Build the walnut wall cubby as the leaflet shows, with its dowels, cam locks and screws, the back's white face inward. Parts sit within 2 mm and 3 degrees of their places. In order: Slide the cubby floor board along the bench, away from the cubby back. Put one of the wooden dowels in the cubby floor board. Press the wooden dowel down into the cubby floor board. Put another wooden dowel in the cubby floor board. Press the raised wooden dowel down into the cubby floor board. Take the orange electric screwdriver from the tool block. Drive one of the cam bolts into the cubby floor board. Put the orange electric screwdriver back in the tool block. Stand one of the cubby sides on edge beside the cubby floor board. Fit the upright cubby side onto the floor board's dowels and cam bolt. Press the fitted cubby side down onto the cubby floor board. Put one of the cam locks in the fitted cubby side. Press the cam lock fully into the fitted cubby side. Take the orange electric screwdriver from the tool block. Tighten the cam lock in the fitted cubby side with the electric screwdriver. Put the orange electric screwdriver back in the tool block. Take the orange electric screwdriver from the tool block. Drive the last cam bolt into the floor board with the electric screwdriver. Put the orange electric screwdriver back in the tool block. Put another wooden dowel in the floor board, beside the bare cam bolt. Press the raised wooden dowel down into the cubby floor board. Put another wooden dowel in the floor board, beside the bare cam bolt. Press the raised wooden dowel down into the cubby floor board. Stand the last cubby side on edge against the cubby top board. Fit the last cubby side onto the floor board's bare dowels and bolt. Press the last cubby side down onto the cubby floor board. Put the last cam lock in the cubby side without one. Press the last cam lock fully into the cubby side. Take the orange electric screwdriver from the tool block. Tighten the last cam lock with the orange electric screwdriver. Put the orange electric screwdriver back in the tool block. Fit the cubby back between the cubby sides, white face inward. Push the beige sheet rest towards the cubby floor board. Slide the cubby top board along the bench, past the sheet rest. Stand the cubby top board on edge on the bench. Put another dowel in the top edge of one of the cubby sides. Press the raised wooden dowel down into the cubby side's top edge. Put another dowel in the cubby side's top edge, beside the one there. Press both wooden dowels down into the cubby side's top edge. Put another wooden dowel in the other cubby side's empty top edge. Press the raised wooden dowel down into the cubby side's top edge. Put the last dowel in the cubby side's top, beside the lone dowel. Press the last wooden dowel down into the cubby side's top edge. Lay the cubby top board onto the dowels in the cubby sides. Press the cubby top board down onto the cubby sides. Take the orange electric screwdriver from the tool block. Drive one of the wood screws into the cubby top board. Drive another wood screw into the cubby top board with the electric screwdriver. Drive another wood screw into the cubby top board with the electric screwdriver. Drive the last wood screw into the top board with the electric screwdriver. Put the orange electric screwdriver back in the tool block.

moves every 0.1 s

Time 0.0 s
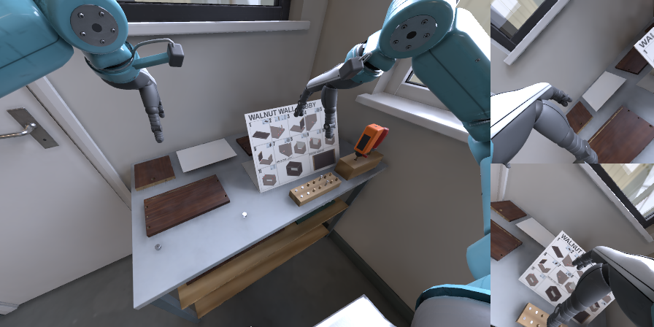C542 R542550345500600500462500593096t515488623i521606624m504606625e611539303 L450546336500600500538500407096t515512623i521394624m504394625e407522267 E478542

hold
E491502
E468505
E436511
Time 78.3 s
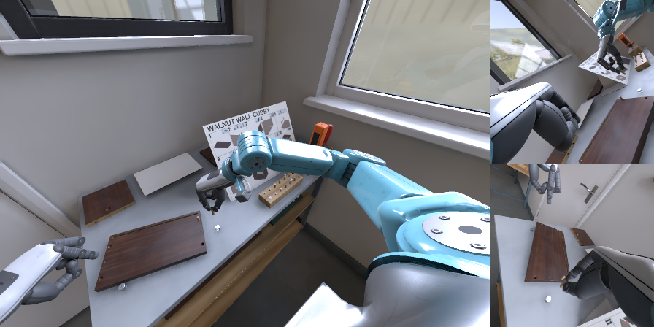C539 R475600319497600493402499522000t515541624i518560627m506544567e569571330 L420591285509582556486557419000t521456580i517452625m506457574e381555174 E465539

R476529467505487503500
R484529477503491502500
R491526487501495501500
R496519495
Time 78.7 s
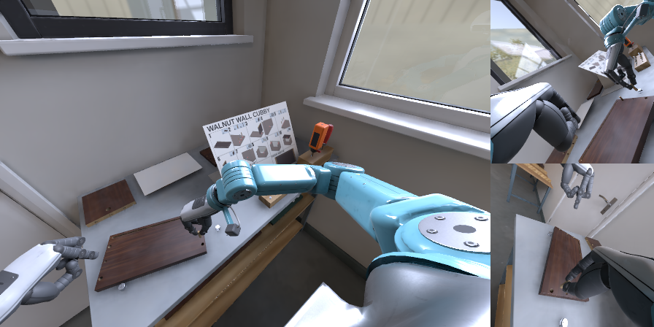C539 R468611309496600497400496508000t515541624i518560627m506544567e563578328 L420590285510582556486557419000t521456580i517452625m506457574e381555174 E465539

R499512499
R500506501
hold
hold
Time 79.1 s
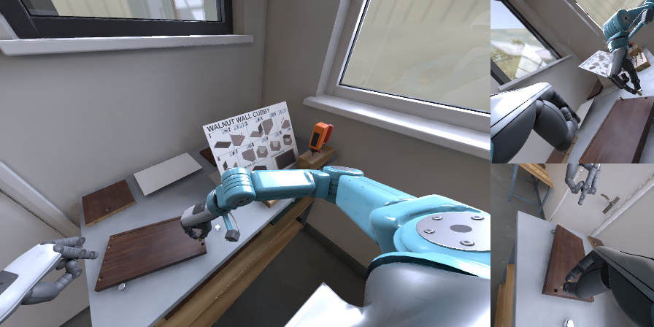C539 R467615309496600497400496508000t515541624i518560627m506544567e563580327 L420590285510582556486557419000t521456580i517452625m506457574e381555174 E465539

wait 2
R501503499
R502507499
R502509499
R502508499
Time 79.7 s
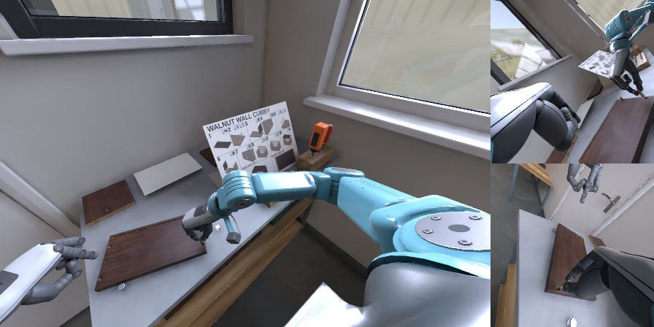C539 R468616309496600497400496508000t515541624i518560627m506544567e564581326 L420591285510582556486557419000t521456580i517452625m506457574e381555174 E465539

hold
R501502500
hold
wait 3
R499501499
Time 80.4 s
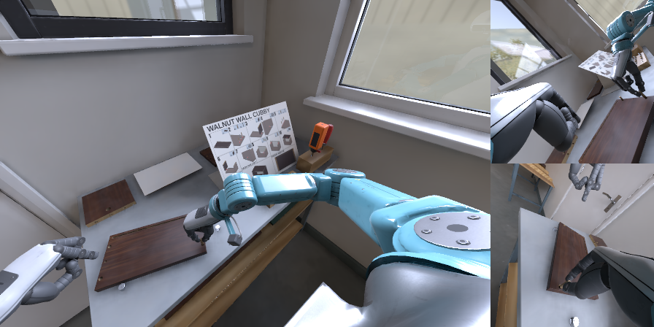C539 R468618309496600497400496508000t515541624i518560627m506544567e565581326 L420590285510582556486557419000t521456580i517452625m506457574e381555174 E465539

R499503499
R500504500
R500503500
R500503500
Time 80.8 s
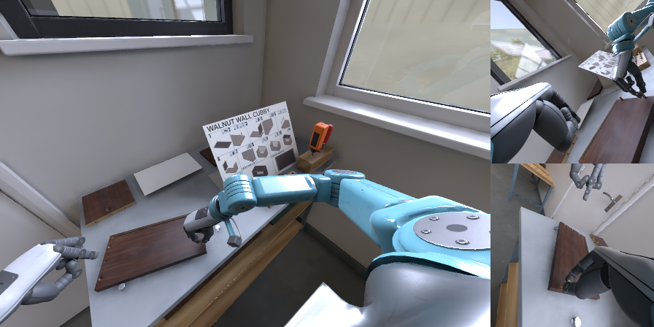C539 R468619308496600497400496508000t515540624i518560627m506544567e565582325 L420590285510582556486557419000t521456580i517452625m506457574e381555174 E465539

hold
hold
hold
hold
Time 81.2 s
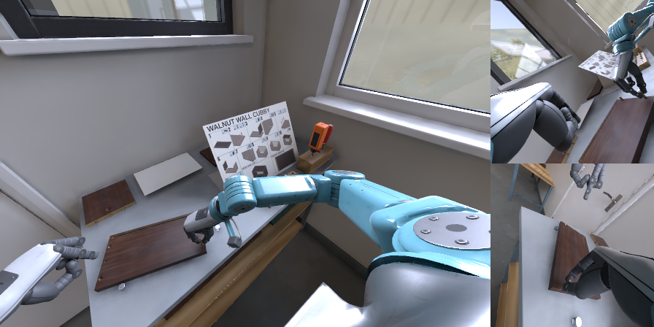C539 R468620308496600497400496508000t515540624i518559627m506544567e565582325 L420590285510582556486557419000t521456580i517452625m506457574e381555174 E465539

hold
Rt500502500i500499500
Rt500501500i500501500
Rt500499500
Rt500498500i500502500
Rt500497500i500502500
Rt500497500i500503500
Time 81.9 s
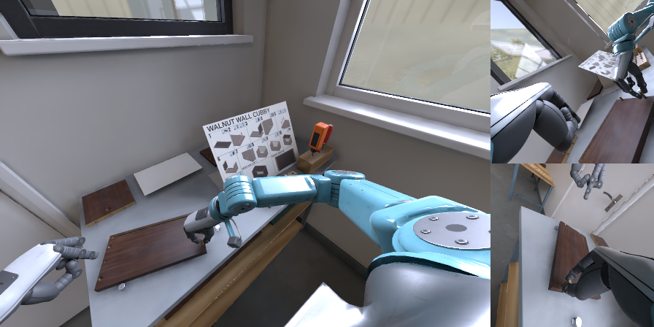C539 R468620308496600497400496508000t515538625i518562627m506544567e565582325 L420590285510582556486557419000t521456580i517452625m506457574e381555174 E465539

Rt500493499i499504499m500500503
Rt500494500i498501499m500500505
Rm500500505
Ri499499499m500500502
